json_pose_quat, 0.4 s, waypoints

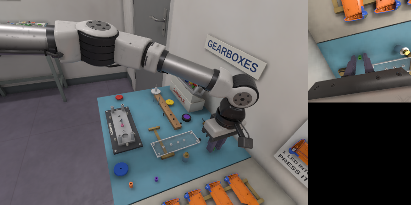R 618 -562 16, 0 0 -100, -75 66 0, 22. Base. Camera 241 -512 444, 70 33 -63, 47 -88 5
{"arm": {"position": [0.618, -0.562, 0.016], "rotation": [0.001, 0.412, -0.911, 0.002], "gripper": 0.022}, "base": [0.000, 0.000, 0.000]}

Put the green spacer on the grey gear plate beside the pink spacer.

{"arm": {"position": [0.618, -0.562, 0.015], "rotation": [0.004, 0.412, -0.911, -0.001], "gripper": 0.008}}
